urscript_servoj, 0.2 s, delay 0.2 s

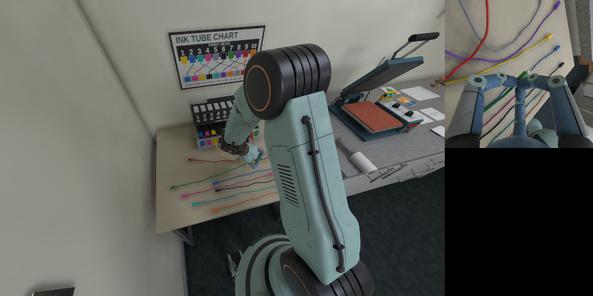R joints -9 34 120 117 -45 30, 419 -88 920, 5 -62 -79, -83 -46 31, 2, tips 0 -11 133, 5 2 130, -7 7 132. Torso joints 310. Base. Head -14 52. Camera 42 191 1556, 60 -15 -78, -25 -97 0
servoj([-0.1566, 0.5882, 2.0978, 2.0425, -0.7819, 0.5184])
rq_move(252)
set_thumb([0.000, -0.011, 0.133])
set_index([0.005, 0.002, 0.130])
set_middle([-0.007, 0.007, 0.132])
set_torso([0.310])
set_base([0.000, 0.000, 0.0000])
set_head([-0.2509, 0.8992])

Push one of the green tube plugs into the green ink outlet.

servoj([-0.1125, 0.5372, 2.1766, 1.7421, -0.6831, 0.5182])
rq_move(255)
set_thumb([0.000, -0.005, 0.129])
set_index([0.002, 0.001, 0.128])
set_middle([-0.003, 0.001, 0.128])
